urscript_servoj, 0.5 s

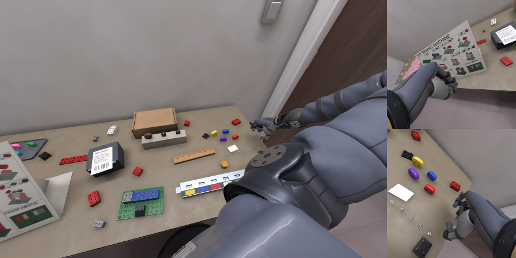R joints 31 129 -92 117 80 7 25, 219 -598 45, 0 0 -100, 95 -32 0, 27, tips 16 18 106, 16 76 108, 6 43 74, -10 40 66, -22 39 59. L joints 130 93 -100 133 85 -84 40, 397 359 266, 0 0 -100, -100 0 0, 0, tips 15 -41 124, 23 -50 125, 6 -49 125, -10 -41 60, -22 -40 55. Torso joints 577. Base. Head -42 46. Camera 110 -54 550, 52 -47 -72, -67 -74 0
servoj([0.5368, 2.2496, -1.6067, 2.0380, 1.4046, 0.1153, 0.4294]) # right
rq_move(184) # right
set_thumb([0.016, 0.018, 0.106]) # right
set_index([0.016, 0.076, 0.108]) # right
set_middle([0.006, 0.043, 0.074]) # right
set_ring([-0.010, 0.040, 0.066]) # right
set_little([-0.022, 0.039, 0.059]) # right
servoj([2.2643, 1.6276, -1.7524, 2.3139, 1.4767, -1.4731, 0.6919]) # left
rq_move(255) # left
set_thumb([0.015, -0.041, 0.124]) # left
set_index([0.023, -0.050, 0.125]) # left
set_middle([0.006, -0.049, 0.125]) # left
set_ring([-0.010, -0.041, 0.060]) # left
set_little([-0.022, -0.040, 0.055]) # left
set_torso([0.577])
set_base([0.000, 0.000, 0.0000])
set_head([-0.7341, 0.8001])

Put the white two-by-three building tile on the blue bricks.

servoj([0.6198, 2.3567, -1.5447, 2.1680, 1.3932, -0.0212, 0.4571]) # right
rq_move(185) # right
set_thumb([0.016, 0.017, 0.106]) # right
set_ring([-0.010, 0.040, 0.065]) # right
set_little([-0.021, 0.039, 0.059]) # right
servoj([2.2687, 1.6255, -1.7476, 2.3179, 1.4807, -1.4798, 0.6968]) # left
set_thumb([0.015, -0.043, 0.123]) # left
set_index([0.023, -0.049, 0.125]) # left
set_middle([0.006, -0.048, 0.124]) # left
set_ring([-0.010, -0.041, 0.059]) # left
set_little([-0.021, -0.040, 0.054]) # left
set_torso([0.576])
set_base([0.000, 0.000, -0.0001])
